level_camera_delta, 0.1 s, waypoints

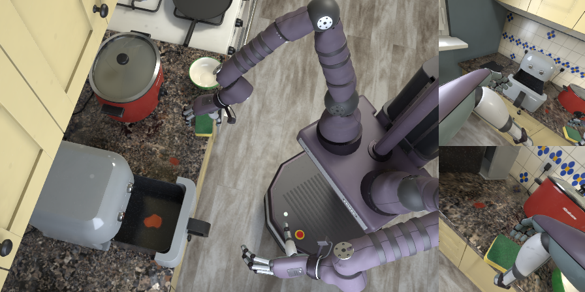R -15 1504 705, -4 100 -5, -100 -4 1, 91, tips 15 -11 139, 21 95 141, 4 96 141, -12 97 136, -27 99 121. L 164 1236 232, -40 58 71, 86 -4 51, 114, tips 15 24 137, 21 -109 141, 4 -109 141, -13 -110 136, -28 -111 118. Camera 1536, 3 93 38, 100 -3 0

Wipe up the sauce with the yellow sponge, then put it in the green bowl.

R500506500500500500501t500499500i500499500m500500500r500500500l500501500 L500500500500500500500
